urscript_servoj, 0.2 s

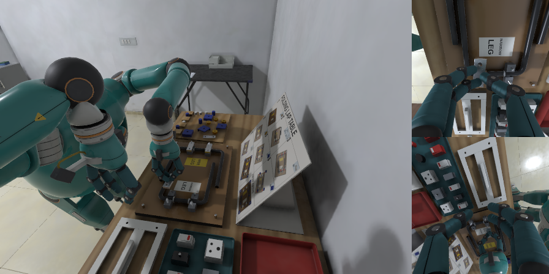R joints 116 100 -52 112 117 -112 -119, 406 -345 238, 0 0 -100, -97 25 0, 26, tips 0 -22 145, 12 21 147, -12 20 147. L joints 137 20 -84 80 -71 85 85, 424 -148 100, -1 1 -100, 100 -6 -1, 0, tips 0 8 144, 12 -14 148, -12 -4 143. Torso joints 354. Base. Camera 647 -591 563, -18 82 -55, 98 19 -4
servoj([2.0198, 1.7530, -0.9150, 1.9549, 2.0383, -1.9515, -2.0710]) # right
rq_move(203) # right
set_thumb([0.000, -0.022, 0.145]) # right
set_index([0.012, 0.021, 0.147]) # right
set_middle([-0.012, 0.020, 0.147]) # right
servoj([2.3984, 0.3428, -1.4648, 1.3985, -1.2370, 1.4863, 1.4887]) # left
rq_move(255) # left
set_thumb([0.000, 0.008, 0.144]) # left
set_index([0.012, -0.014, 0.148]) # left
set_middle([-0.012, -0.004, 0.143]) # left
set_torso([0.354])
set_base([0.000, 0.000, 0.0000])

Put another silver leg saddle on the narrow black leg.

servoj([2.0208, 1.7511, -0.9146, 1.9545, 2.0387, -1.9516, -2.0688]) # right
set_middle([-0.012, 0.021, 0.147]) # right
servoj([2.4037, 0.2623, -1.4730, 1.3192, -1.2450, 1.4701, 1.5421]) # left
set_thumb([0.000, -0.002, 0.139]) # left
set_index([0.012, 0.000, 0.142]) # left
set_base([0.000, 0.000, 0.0001])
